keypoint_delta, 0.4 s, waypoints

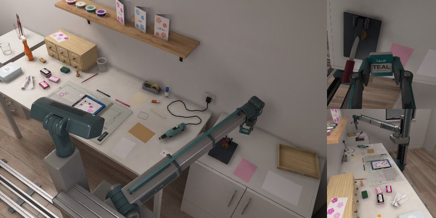R 564 1284 1085, 0 100 0, 96 0 -29, 39. Base. Camera 2303, 4 72 69, 100 -6 0

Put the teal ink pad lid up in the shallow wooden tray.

R500500500537500489462500512 B503386498
